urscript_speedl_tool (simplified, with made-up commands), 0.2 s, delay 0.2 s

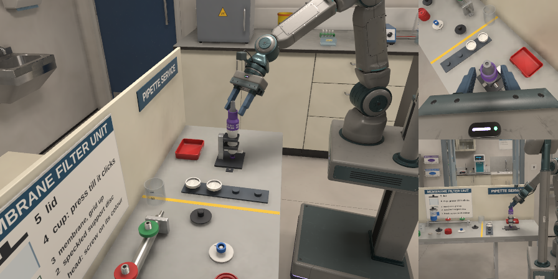R 71 419 940, -49 74 -47, -69 0 73, 48. Camera 612, -1 49 87, 100 3 0

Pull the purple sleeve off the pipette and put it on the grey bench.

speedl(in_tool([0.002, -0.001, 0.002, 0.00, 0.00, 0.00]), a=5)
rq_move(143)
